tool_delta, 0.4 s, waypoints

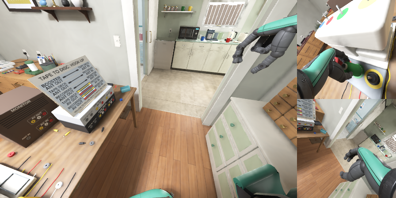R 305 112 303, -3 99 14, -27 -14 95, 44, tips 16 17 125, 24 76 125, 6 76 125, -10 40 66, -21 39 59. L -734 531 -132, -2 100 0, 58 1 -82, 33, tips 15 -20 124, 24 -68 125, 7 -70 125, -10 -43 56, -22 -42 51. Base. Head -15 38. Camera 656, 1 65 76, 100 -1 0

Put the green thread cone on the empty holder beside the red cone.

R500499501500500500501t500500500i500500500m500500500r500500499l500500500 L500500500501500500487t500501500r500500500l500500500 B500500500
